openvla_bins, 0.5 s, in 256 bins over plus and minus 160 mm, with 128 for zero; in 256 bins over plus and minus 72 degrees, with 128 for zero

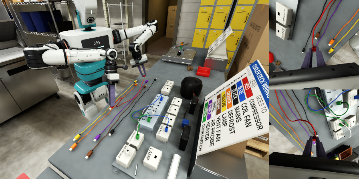R -122 76 703, 0 98 21, 42 19 -89, 15. L 76 -126 1075, 31 64 70, -94 34 11, 15. Base. Camera 599, -3 -83 -55

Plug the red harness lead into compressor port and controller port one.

193 81 161 137 162 116 0 158 124 111 98 115 109 0 128 128 128
